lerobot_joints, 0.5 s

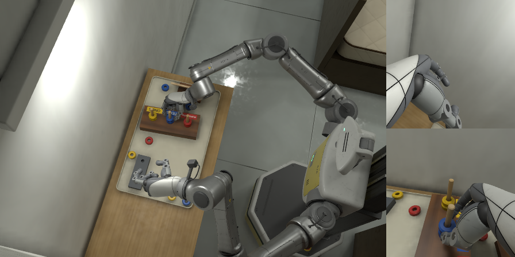R joints 99 48 -95 74 -91 39 -110, 775 -42 867, 5 44 -90, 99 -12 0, 18, tips 15 27 134, 16 73 135, 7 49 68, -11 47 60. L joints 98 73 -44 95 71 -84 108, 703 314 1309, 58 -58 -57, -70 -71 1, 27, tips 15 -21 123, 16 -81 124, 7 -47 80, -11 -43 71. Torso joints 506. Camera 484 616 2517, 10 -36 -93, -95 -32 2
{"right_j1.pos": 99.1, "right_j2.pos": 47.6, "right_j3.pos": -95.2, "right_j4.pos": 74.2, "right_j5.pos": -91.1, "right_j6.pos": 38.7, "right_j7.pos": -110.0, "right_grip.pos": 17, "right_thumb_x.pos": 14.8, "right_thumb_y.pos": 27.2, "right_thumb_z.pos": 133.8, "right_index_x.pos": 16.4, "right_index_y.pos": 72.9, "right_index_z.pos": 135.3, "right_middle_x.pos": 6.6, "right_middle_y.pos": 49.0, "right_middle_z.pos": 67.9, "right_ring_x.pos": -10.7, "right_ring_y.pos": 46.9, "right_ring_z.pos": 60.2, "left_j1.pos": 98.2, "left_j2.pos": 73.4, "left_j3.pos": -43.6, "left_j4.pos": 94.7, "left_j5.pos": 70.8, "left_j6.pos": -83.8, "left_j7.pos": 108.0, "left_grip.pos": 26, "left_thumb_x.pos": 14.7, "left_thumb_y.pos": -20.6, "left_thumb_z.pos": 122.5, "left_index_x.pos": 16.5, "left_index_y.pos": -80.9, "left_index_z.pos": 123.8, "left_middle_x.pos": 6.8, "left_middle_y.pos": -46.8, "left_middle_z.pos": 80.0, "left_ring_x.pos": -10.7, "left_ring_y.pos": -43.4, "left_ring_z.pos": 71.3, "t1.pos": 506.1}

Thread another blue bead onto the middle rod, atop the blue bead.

{"right_j1.pos": 98.8, "right_j2.pos": 47.2, "right_j3.pos": -95.6, "right_j4.pos": 74.1, "right_j5.pos": -91.6, "right_j6.pos": 38.8, "right_j7.pos": -109.8, "right_grip.pos": 2, "right_thumb_x.pos": 13.8, "right_thumb_y.pos": 37.4, "right_thumb_z.pos": 131.7, "right_index_x.pos": 17.6, "right_index_y.pos": 63.0, "right_index_z.pos": 132.8, "right_middle_x.pos": 6.6, "right_middle_y.pos": 48.4, "right_middle_z.pos": 68.0, "right_ring_x.pos": -10.7, "right_ring_y.pos": 46.3, "right_ring_z.pos": 60.5, "left_j1.pos": 98.1, "left_j2.pos": 73.4, "left_j3.pos": -43.5, "left_j4.pos": 94.7, "left_j5.pos": 70.8, "left_j6.pos": -83.8, "left_j7.pos": 108.0, "left_grip.pos": 26, "left_thumb_x.pos": 14.8, "left_thumb_y.pos": -21.1, "left_thumb_z.pos": 122.5, "left_index_x.pos": 16.5, "left_index_y.pos": -81.7, "left_index_z.pos": 123.1, "left_middle_x.pos": 6.8, "left_middle_y.pos": -46.8, "left_middle_z.pos": 80.1, "left_ring_x.pos": -10.7, "left_ring_y.pos": -43.5, "left_ring_z.pos": 70.7, "t1.pos": 506.0}
